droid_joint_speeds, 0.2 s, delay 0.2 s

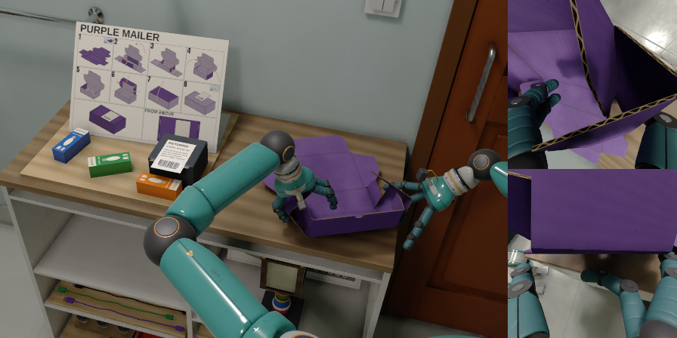R joints 105 55 -64 71 124 -66 28, 633 -47 29, -4 72 -69, 100 4 -1, 120, tips 0 -94 135, 12 94 135, -12 -9 130. L joints 107 71 -60 92 99 -74 -36, 616 169 64, 19 -37 -91, -11 91 -39, 96, tips 0 57 146, 12 -57 147, -12 -56 147. Torso joints 302. Base. Camera -350 329 995, 76 -2 -64, 0 -100 4

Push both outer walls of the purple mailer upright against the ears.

[0.00, 0.00, 0.00, 0.00, 0.00, 0.00, 0.00, 0.05, 0.000, 0.000, 0.000, 0.000, 0.000, 0.000, 0.000, 0.000, 0.000, 0.26, -0.31, -0.27, -0.05, -0.32, -0.50, 0.34, 0.24, 0.000, 0.000, 0.000, 0.000, 0.000, 0.000, 0.000, 0.000, 0.000, 0.000, 0.000, 0.000, 0.00]
